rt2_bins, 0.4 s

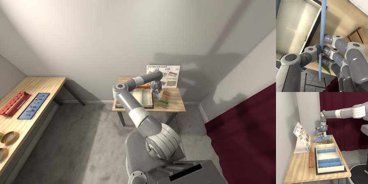R 593 -247 128, 6 -12 -99, 14 -98 13, 0, tips 0 -12 175, 30 9 177, 0 9 178, -30 9 177. Base. Camera 12 136 979, 59 -17 -79, -28 -96 0

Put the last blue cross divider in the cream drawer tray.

0 131 178 121 129 124 70 255 128 128 128 128 128 128 128 128 128 128 128 128 128 128 128
